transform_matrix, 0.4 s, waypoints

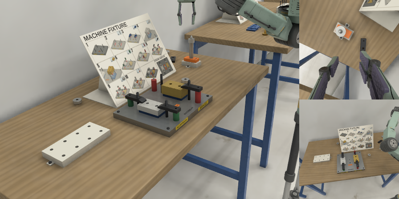R 691 90 206, 0 0 -100, 88 48 0, 48. Base. Camera -120 1430 581, 56 -70 -45, -80 -60 -6
matrix: -0.476 0.879 0.002 0.691 0.879 0.476 0.003 0.090 0.002 0.003 -1.000 0.206; gripper: 0.048
base: 0.000 0.000 0.000

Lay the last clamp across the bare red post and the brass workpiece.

matrix: -0.476 0.879 0.002 0.691 0.879 0.476 0.002 0.091 0.000 0.003 -1.000 0.206
base: 0.000 -0.006 -0.004
